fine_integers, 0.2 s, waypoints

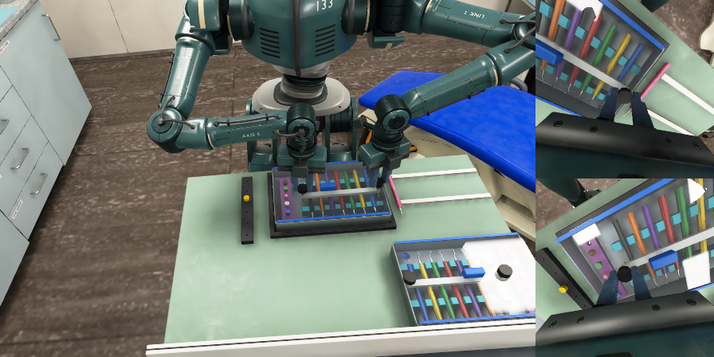R 331 10 914, -1 0 -100, 9 100 0, 24. L 311 200 914, 0 0 -100, -43 90 0, 24. Base. Camera 995 27 1647, -68 -11 -72, -7 99 -8
33096,998,91361,-1478,-31318,10,2405,31063,20043,91434,6985,-30587,19,2405,0,0,0

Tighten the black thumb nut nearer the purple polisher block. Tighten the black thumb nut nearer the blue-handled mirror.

33149,896,91368,-8611,-30145,-13,0,31191,20148,91439,-477,-31407,-29,0,5,-2,-1
